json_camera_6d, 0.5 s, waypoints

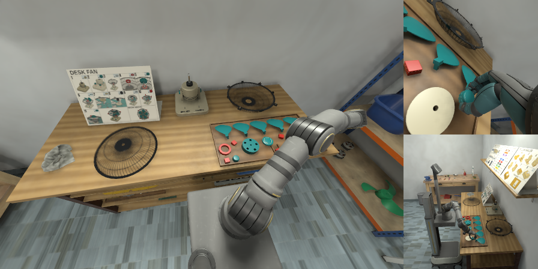R 551 -28 718, 0 61 80, -5 -79 60, 24, tips 13 20 104, 19 57 106, 4 57 105. Base. Head -9 53. Camera 608, 0 -61 -79
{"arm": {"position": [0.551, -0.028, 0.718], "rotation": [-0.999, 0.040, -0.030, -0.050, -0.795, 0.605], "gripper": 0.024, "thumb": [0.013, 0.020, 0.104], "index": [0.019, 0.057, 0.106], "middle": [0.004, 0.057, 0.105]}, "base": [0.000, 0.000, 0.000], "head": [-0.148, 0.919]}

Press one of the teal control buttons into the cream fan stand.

{"arm": {"position": [0.355, -0.088, 0.735], "rotation": [-0.988, 0.123, -0.094, -0.155, -0.785, 0.600], "gripper": 0.009, "thumb": [0.014, 0.036, 0.100], "index": [0.018, 0.045, 0.102], "middle": [0.003, 0.052, 0.104]}, "base": [0.000, 0.000, 0.000], "head": [-0.149, 0.918]}
